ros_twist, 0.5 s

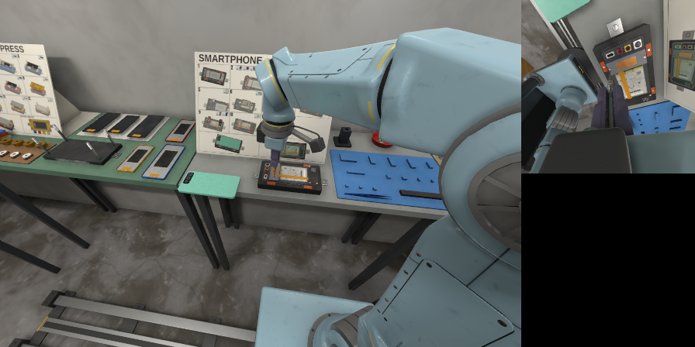R 381 210 100, 0 0 -100, 99 -17 0, 7. Base. Head 8 46. Camera 19 196 426, 69 10 -72, 14 -99 0

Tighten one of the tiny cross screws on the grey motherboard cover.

twist: {linear: {x: 0.004, y: 0.005, z: 0.000}, angular: {x: 0.00, y: -0.01, z: -1.84}}
gripper: {position: 0.000}
cmd_vel: {linear: {x: 0.000, y: 0.000}, angular: {z: 0.000}}
head: {pan: 0.00, tilt: 0.00}
